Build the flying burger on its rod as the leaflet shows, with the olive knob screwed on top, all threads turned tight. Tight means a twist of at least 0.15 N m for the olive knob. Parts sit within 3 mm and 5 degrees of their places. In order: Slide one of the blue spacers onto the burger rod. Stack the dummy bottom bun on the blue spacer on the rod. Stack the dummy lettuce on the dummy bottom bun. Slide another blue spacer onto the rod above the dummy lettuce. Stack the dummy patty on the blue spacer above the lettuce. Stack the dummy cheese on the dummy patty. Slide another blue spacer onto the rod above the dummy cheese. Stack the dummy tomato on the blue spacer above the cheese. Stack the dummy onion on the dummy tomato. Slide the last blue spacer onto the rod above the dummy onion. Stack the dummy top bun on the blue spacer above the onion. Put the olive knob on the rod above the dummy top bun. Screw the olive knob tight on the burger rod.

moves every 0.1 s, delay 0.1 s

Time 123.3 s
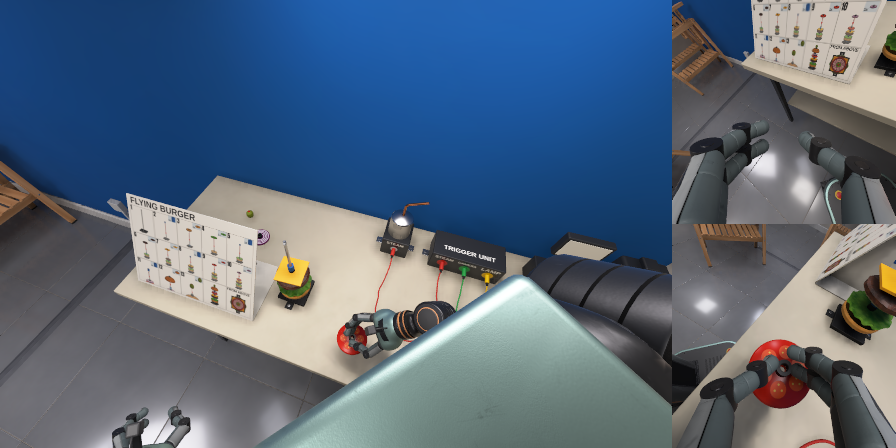C552 R507680304430572505480475595010t500486645i512511646m488514647e593609244 L412660259464568563593527524032t500525646i512476647m488476647e471604154 E470552

R476455522500499501500t500504499m500495499
R478457522m500494498
R478457523t500505498i500499500m500493498
R478457523500501500500t500505498i500498499
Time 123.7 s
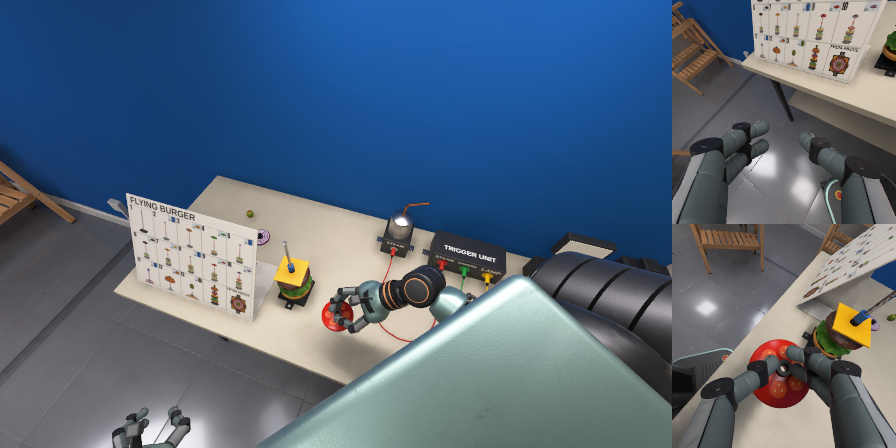C552 R497661313430571504479475594009t500486646i512510646m488514647e591613253 L412660259464568563593527524032t500525646i512476647m488476647e471604154 E470552

R477457524t500503499i500499500m500494498
R476457525500501500500i500501500
R476459526500501500500
R474463527500501500500
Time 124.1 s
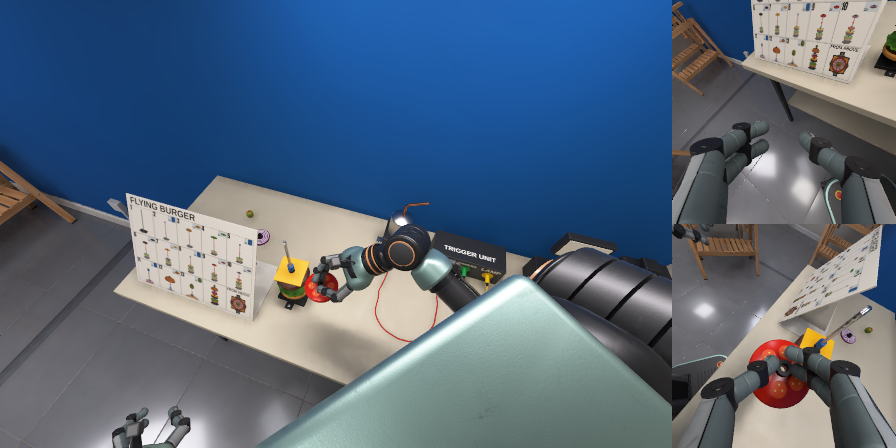C552 R487642324430571505480475595008t500486645i512509645m488514647e581621266 L412660259464568563593527524032t500525646i512476647m488476647e471604154 E470552

R471467530500501500500
R470475530
R469485531
R472495527
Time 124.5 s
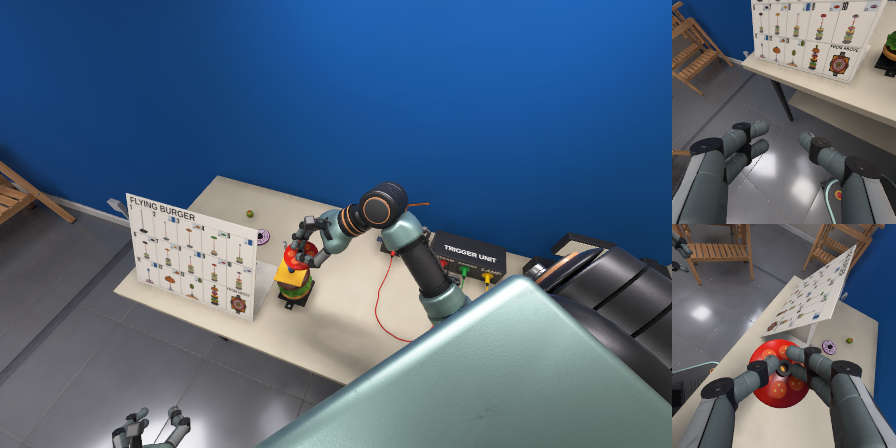C552 R476628336430572505481475595009t500486645i512510645m488514647e559626279 L412660259464569563593527524032t500525646i512476647m488476647e471604154 E470552

R479502519501499500500
R488503510
R497501503
hold
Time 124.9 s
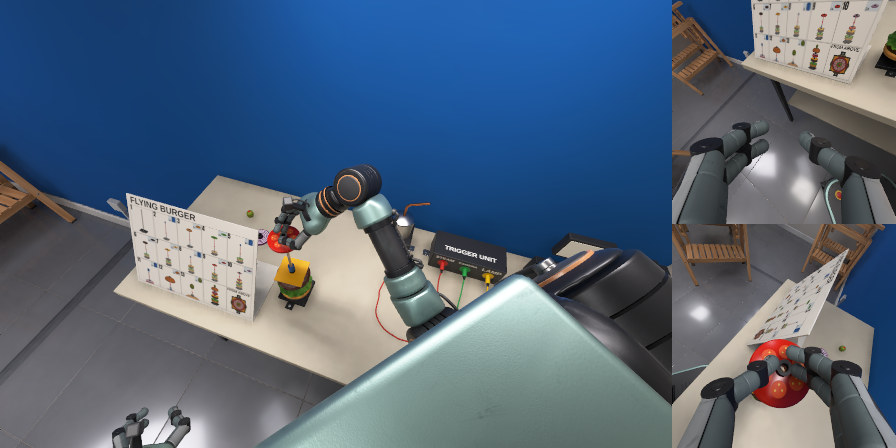C552 R466628345430572505480475595009t500486645i512510646m488514647e544626284 L412660259464569563593527524032t500525646i512476647m488476647e472604154 E470552

hold
hold
hold
hold
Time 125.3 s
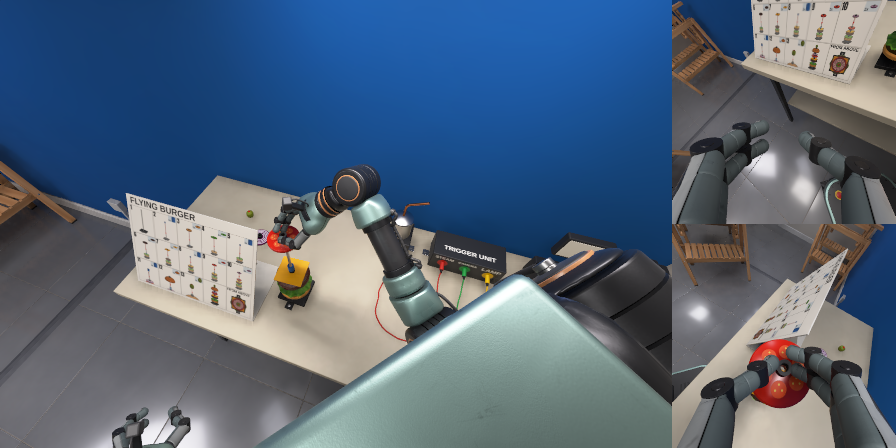C552 R466628346430571505480474595009t500486645i512510646m488514647e544626285 L412660259464569563593527524032t500525646i512476647m488476647e471604154 E470552

R501499499
hold
hold
hold
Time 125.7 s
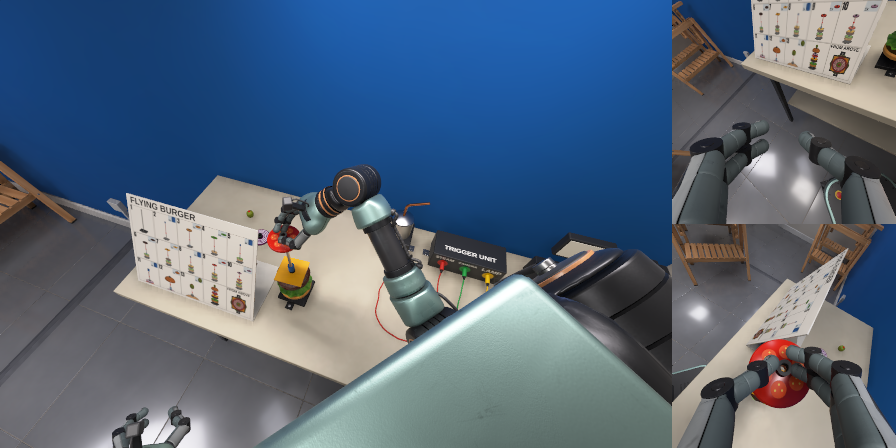C552 R466628346430571505481474595009t500486645i512510646m488514647e544626285 L412660259464569563593527524032t500525646i512476647m488476647e471604154 E470552

R500502499
R500505499
R500505499
R501504499
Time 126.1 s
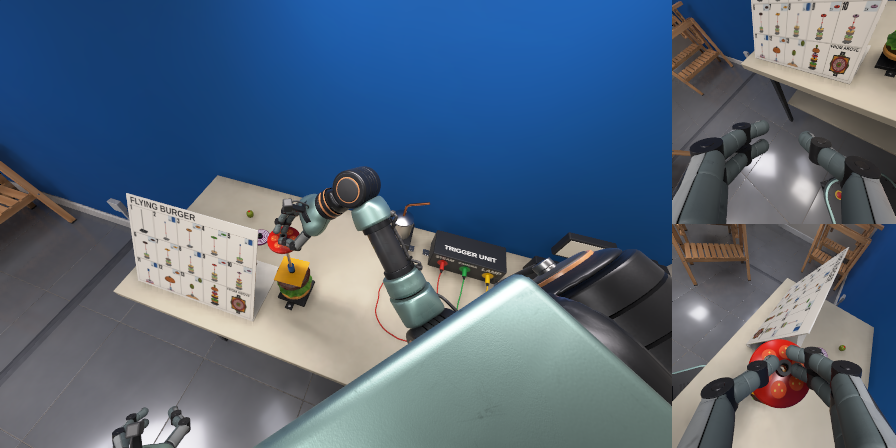C552 R466630346430571505481474595009t500486645i512510646m488514647e544626284 L412660259464569563593527524032t500525646i512476647m488476647e471604154 E470552

R501504499
R501504499
hold
hold
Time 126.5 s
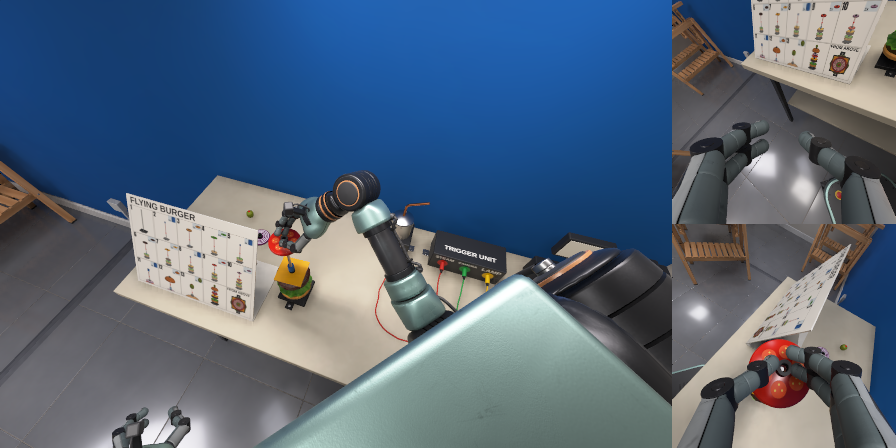C552 R466632346430572505480474595009t500486645i512510646m488514647e545626283 L412660259464569563593527524032t500525646i512476647m488476647e471604154 E470552

hold
R500507499
R500516499
R500522499
R501525499
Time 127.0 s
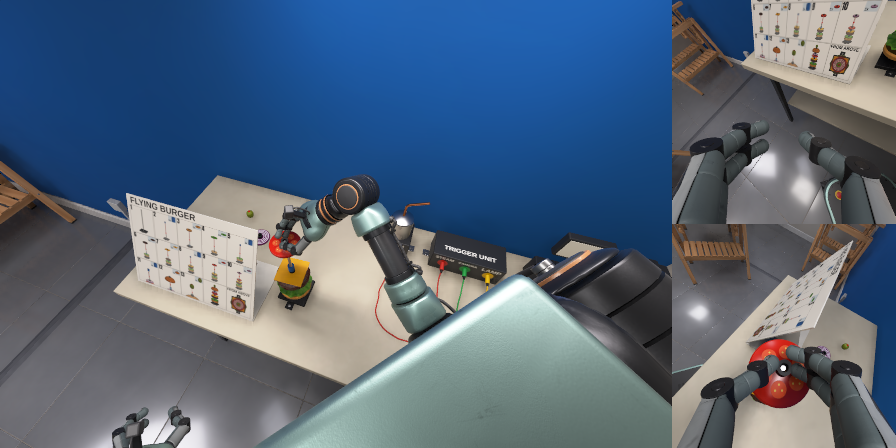C552 R466635346430572505480474595009t500486645i512510646m488514647e545626282 L412660259464569563593527524032t500525646i512476647m488476647e471604154 E470552

R501532499
R501539499
R500536499
R500528499
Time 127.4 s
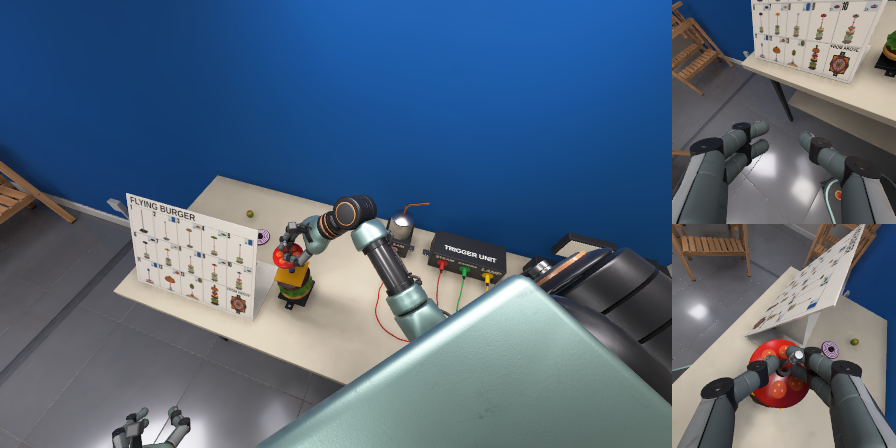C552 R466649346430571505480474595009t500486646i512510646m488514647e547627277 L412660259464569563593527524032t500525646i512476647m488476647e471604154 E470552

R501518499
R501512499
hold
hold
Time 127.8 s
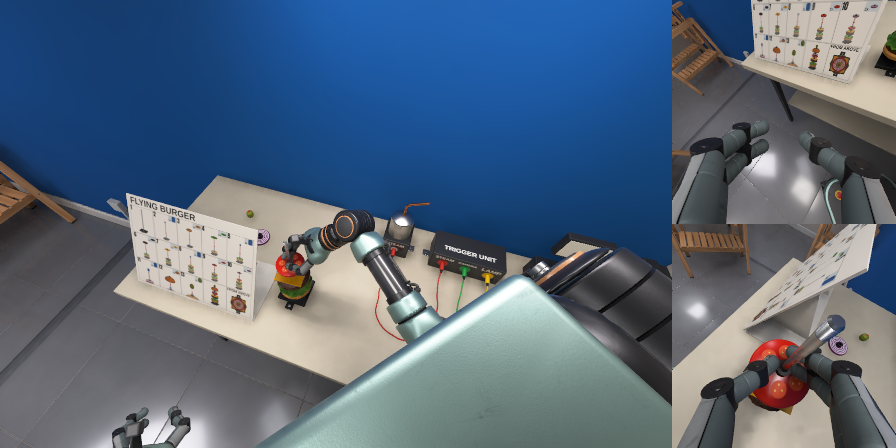C552 R466659346430571505480474595009t500486646i512510646m488514647e547628275 L412660259464569563593527524032t500525646i512476647m488476647e471604154 E470552

hold
Rt500502499m500496498
Rt500501500m500498500
Rt500499500i500501500m500501500
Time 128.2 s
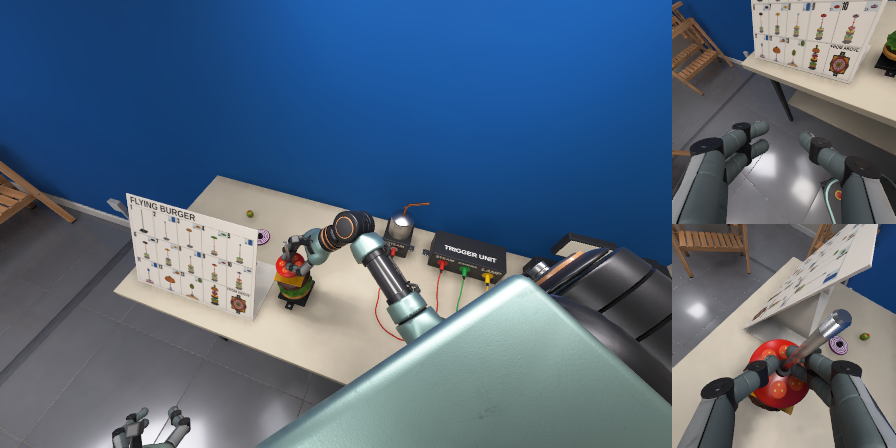C552 R466659346430571505481474595009t500486646i512510646m488514647e547628275 L412660259464569563593527524032t500525646i512476647m488476647e471604154 E470552

Rt500498500i500503500m500502500
Rt500497500i500504500m500503500
Rt500496500i500505500m500504500
Rt500491500i500510501m500509500
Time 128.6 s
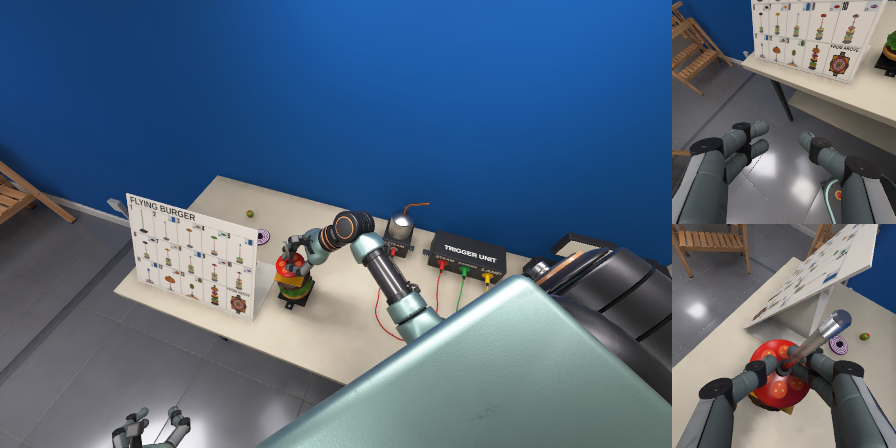C552 R466659345430571505481474595013t500484646i512512645m488516648e547628275 L412660259464569563593527524032t500525646i512476647m488476647e471604154 E470552

Ri500509501m500507499
Rt500493500i500507501
Rt500494500
Ri500502500
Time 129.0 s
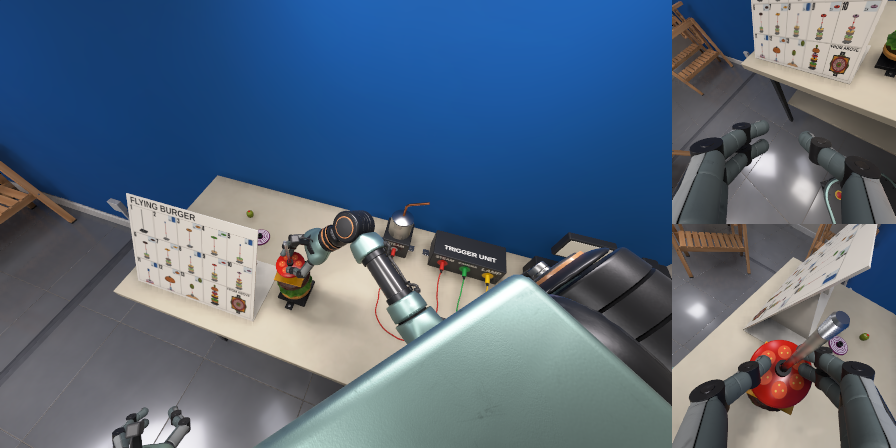C552 R466659346430571505481474595029t500477645i512522646m488524647e547628275 L412660259464569563593527524032t500525646i512476647m488476647e471604154 E470552

Rt500496500
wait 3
R500499500t500499501
R500498501
R502496501t500500501
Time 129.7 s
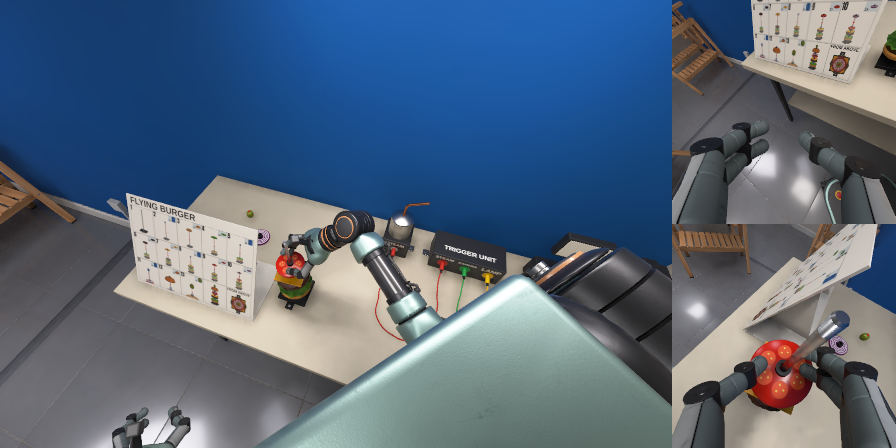C552 R466659346430571505481474595034t500473645i512524646m488524647e547628275 L412660259464569563593527524032t500525646i512476647m488476647e471604154 E470552

R505493502
R510490503t500502500
R515487504
R519484503
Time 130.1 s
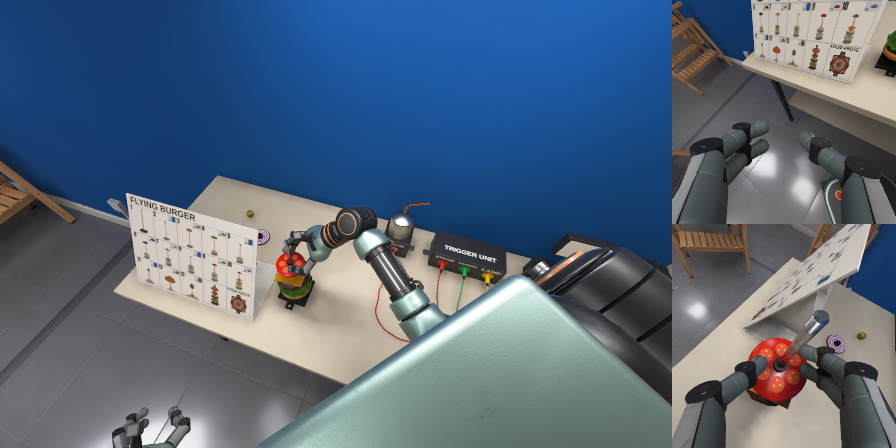C552 R468656347430572505481474595033t500473646i512524646m488524647e550627277 L412660259464569563593527524032t500525646i512476647m488476647e471604154 E470552

R519481503
R517482504
R511485506500501500500
R501491514
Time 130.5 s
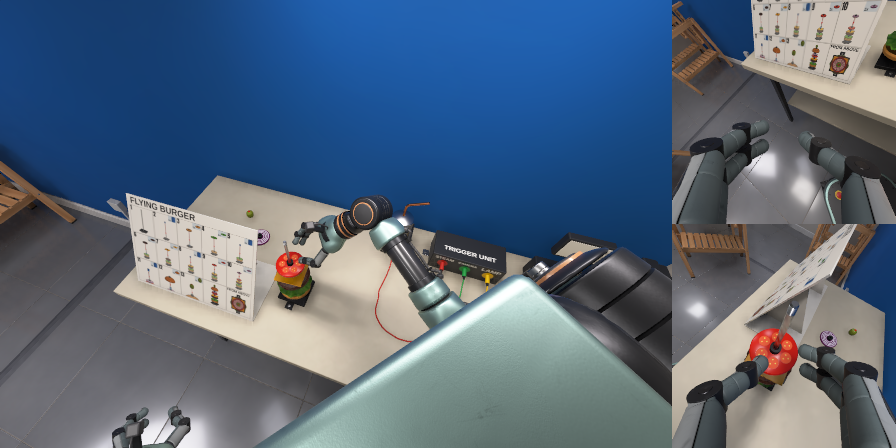C552 R476649349430572505481474595032t500474646i512524646m488524647e559626281 L412660259464569563593527524032t500525646i512476647m488476647e471604154 E470552

R491497522
R484500528
R481501529
R484501523
